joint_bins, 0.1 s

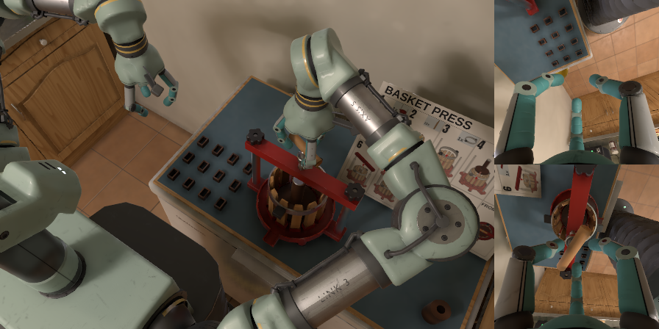R joints 113 32 -88 99 -113 126 46, 467 -144 331, 0 0 -100, -93 37 0, 44, tips 0 -30 147, 26 15 147, -26 15 146. L joints 132 42 -106 116 -92 108 -140, 391 190 341, 0 0 -100, -100 -10 0, 46, tips 0 31 146, 27 -16 147, -27 -15 147. Torso joints 405. Base. Camera 46 -311 990, 42 31 -85, 56 -83 -3

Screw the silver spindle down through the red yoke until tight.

129 128 128 127 128 129 127 80 128 128 128 128 128 128 128 128 128 128 128 128 128 128 128 128 81 128 128 128 128 128 128 128 128 128 128 128 128 128
